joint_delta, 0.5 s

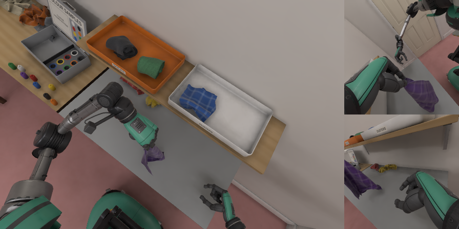R joints 94 86 -103 118 141 -24 -7, 459 -176 180, -11 79 -61, 98 20 9, 16, tips 15 25 124, 15 68 125, 6 43 74, -10 40 66, -21 39 60. L joints 70 41 -28 104 109 -95 -33, 434 107 343, -2 -22 -97, 7 97 -22, 0, tips 15 -38 125, 17 -52 126, 6 -45 63, -10 -43 56, -22 -42 51. Torso joints 221. Base. Camera 322 3 978, 38 15 -91, 58 -81 11

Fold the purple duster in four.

R480507509499595508442499t500500500i499500500m500500500r500500500l500500500 L586468506454518472556500t503469485i506531484m500501501r500500500l500500500 B500500500
